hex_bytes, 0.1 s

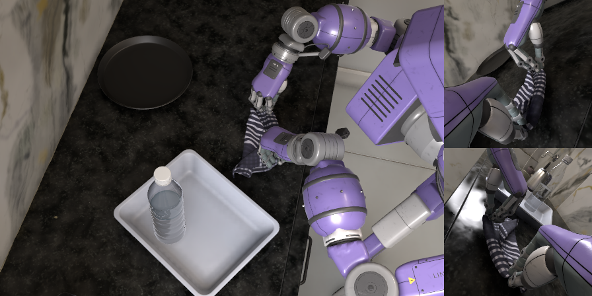R 133 1211 881, -4 100 -5, -62 -7 -78, 0, tips 15 37 126, 22 50 126, 4 49 127, -13 47 122. L 149 1213 741, -2 100 6, 71 6 -70, 0, tips 14 -37 126, 21 -52 126, 4 -50 126, -13 -47 122. Camera 1259, 1 85 53, 100 -2 0

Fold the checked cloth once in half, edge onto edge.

7B884772E7CD7E9819FFF8008008008008008008008008008008008007B1799737852859844FFF800800800800800800800800800800800800
